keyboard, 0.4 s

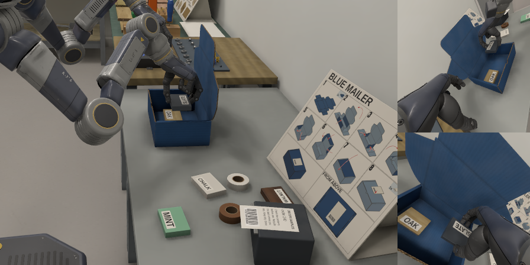R -17 522 1232, 0 100 0, 98 0 19, 49, tips 15 12 124, 24 77 125, 6 76 125, -10 43 56, -22 42 50. L -125 457 1506, 7 100 -4, -91 8 41, 82, tips 15 2 124, 23 -95 126, 6 -95 125, -10 -40 66, -21 -39 59. Base. Camera 649, 3 45 89, 100 -7 0

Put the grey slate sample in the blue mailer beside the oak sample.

R> a1 f70 w17 e1 x15
